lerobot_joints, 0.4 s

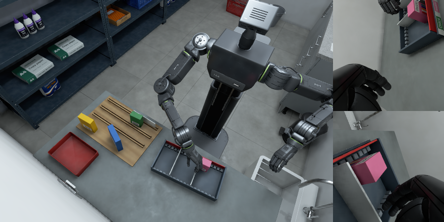R joints 57 16 -69 77 71 -50 -58, 567 64 105, 41 8 -91, -16 99 1, 27, tips 12 20 105, 18 59 105, 3 59 105, -11 60 102, -23 61 92. L joints 109 115 -116 137 60 -45 -18, 381 407 216, 33 38 -86, -78 63 -2, 65, tips 12 0 105, 18 -78 105, 3 -78 106, -10 -78 102, -23 -79 90. Torso joints 816. Base. Camera 968 83 1121, -50 -25 -83, -53 84 6
{"right_j1.pos": 57.4, "right_j2.pos": 16.1, "right_j3.pos": -68.9, "right_j4.pos": 77.4, "right_j5.pos": 71.5, "right_j6.pos": -50.4, "right_j7.pos": -57.9, "right_grip.pos": 33, "right_thumb_x.pos": 12.2, "right_thumb_y.pos": 19.9, "right_thumb_z.pos": 104.6, "right_index_x.pos": 17.7, "right_index_y.pos": 59.1, "right_index_z.pos": 105.0, "right_middle_x.pos": 3.3, "right_middle_y.pos": 59.1, "right_middle_z.pos": 105.2, "right_ring_x.pos": -10.9, "right_ring_y.pos": 59.9, "right_ring_z.pos": 102.0, "right_little_x.pos": -22.8, "right_little_y.pos": 60.6, "right_little_z.pos": 91.6, "left_j1.pos": 108.9, "left_j2.pos": 115.2, "left_j3.pos": -115.8, "left_j4.pos": 137.1, "left_j5.pos": 59.8, "left_j6.pos": -45.3, "left_j7.pos": -17.6, "left_grip.pos": 80, "left_thumb_x.pos": 12.3, "left_thumb_y.pos": -0.5, "left_thumb_z.pos": 104.6, "left_index_x.pos": 18.1, "left_index_y.pos": -77.7, "left_index_z.pos": 105.4, "left_middle_x.pos": 3.1, "left_middle_y.pos": -77.8, "left_middle_z.pos": 105.8, "left_ring_x.pos": -10.5, "left_ring_y.pos": -78.0, "left_ring_z.pos": 102.4, "left_little_x.pos": -23.2, "left_little_y.pos": -78.8, "left_little_z.pos": 90.3, "t1.pos": 816.4, "forward.pos": 0.0, "left.pos": 0.0, "turn_left.pos": 0.0}

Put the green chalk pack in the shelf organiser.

{"right_j1.pos": 57.6, "right_j2.pos": 28.6, "right_j3.pos": -66.7, "right_j4.pos": 89.9, "right_j5.pos": 69.9, "right_j6.pos": -56.6, "right_j7.pos": -33.6, "right_grip.pos": 60, "right_thumb_x.pos": 12.2, "right_thumb_y.pos": 9.0, "right_thumb_z.pos": 104.6, "right_index_x.pos": 17.6, "right_index_y.pos": 69.2, "right_index_z.pos": 104.9, "right_middle_x.pos": 3.3, "right_middle_y.pos": 70.5, "right_middle_z.pos": 105.2, "right_ring_x.pos": -10.9, "right_ring_y.pos": 69.7, "right_ring_z.pos": 101.9, "right_little_x.pos": -22.8, "right_little_y.pos": 71.6, "right_little_z.pos": 91.6, "left_j1.pos": 108.9, "left_j2.pos": 115.2, "left_j3.pos": -115.8, "left_j4.pos": 137.0, "left_j5.pos": 59.8, "left_j6.pos": -45.3, "left_j7.pos": -17.7, "left_grip.pos": 80, "left_thumb_x.pos": 12.3, "left_thumb_y.pos": 0.2, "left_thumb_z.pos": 104.6, "left_index_x.pos": 18.1, "left_index_y.pos": -77.9, "left_index_z.pos": 105.4, "left_middle_x.pos": 3.2, "left_middle_y.pos": -78.0, "left_middle_z.pos": 105.8, "left_ring_x.pos": -10.5, "left_ring_y.pos": -78.2, "left_ring_z.pos": 102.4, "left_little_x.pos": -23.1, "left_little_y.pos": -78.8, "left_little_z.pos": 90.6, "t1.pos": 816.3, "forward.pos": 0.0, "left.pos": 0.0, "turn_left.pos": 0.0}
